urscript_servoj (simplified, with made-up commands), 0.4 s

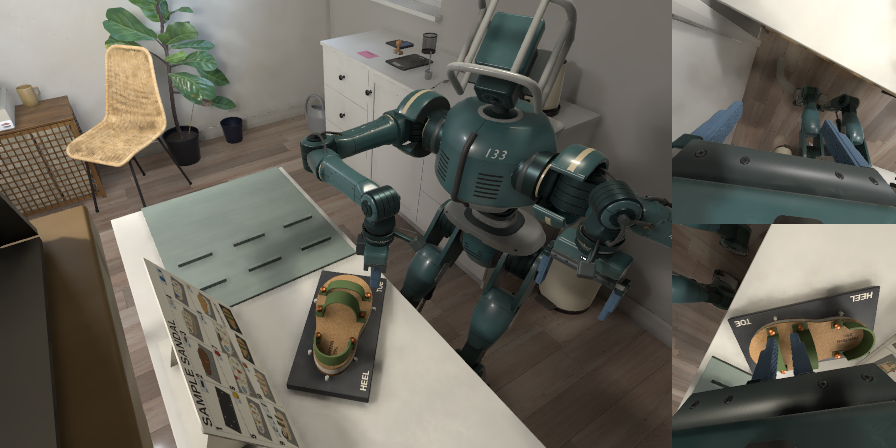R joints 89 14 -82 93 -91 97 131, 434 6 158, 1 0 -100, 78 62 1, 19. L joints 104 91 -72 135 114 -112 49, 258 343 252, 0 0 -100, 0 -100 0, 110. Torso joints 355. Base. Camera 939 472 876, -50 -59 -63, -75 66 -2
right: servoj([1.5517, 0.2359, -1.4348, 1.6207, -1.5953, 1.6995, 2.2786])
right: rq_move(211)
left: servoj([1.8186, 1.5799, -1.2592, 2.3588, 1.9831, -1.9547, 0.8606])
left: rq_move(0)
set_torso([0.355])
set_base([0.000, 0.000, 0.0000])

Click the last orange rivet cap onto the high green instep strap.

right: servoj([1.7012, 0.2636, -1.4041, 1.7538, -1.4146, 1.7455, 2.4115])
right: rq_move(116)
left: servoj([1.8180, 1.5786, -1.2596, 2.3577, 1.9821, -1.9546, 0.8605])
set_base([0.000, 0.000, -0.0003])
